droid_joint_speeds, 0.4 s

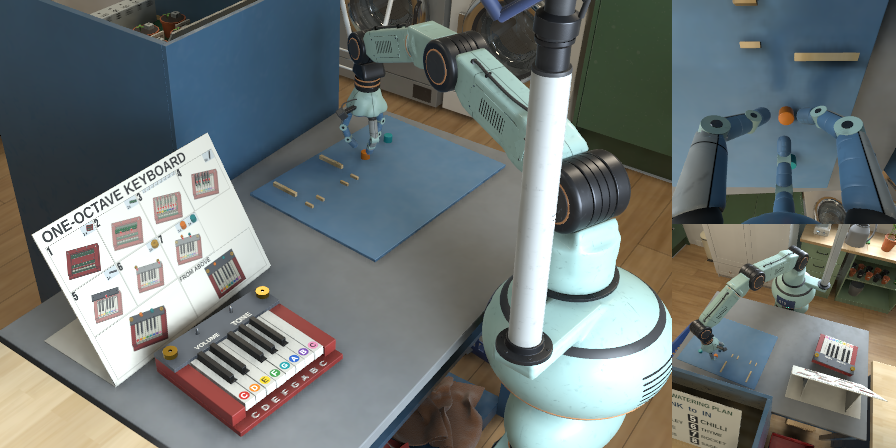R joints 17 68 41 1 67 9, 662 -202 51, -1 0 -100, 90 -45 -1, 36, tips 0 -26 146, 22 13 146, -22 13 146. Torso joints 320. Base. Camera -574 1156 1140, 57 -58 -59, -71 -71 1

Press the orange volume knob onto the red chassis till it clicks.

[0.01, 0.11, -0.12, 0.00, 0.02, -0.01, 0.74, 0.000, 0.000, 0.000, 0.000, 0.000, 0.000, 0.000, 0.000, 0.000, 0.000, 0.000, 0.000, 0.000]
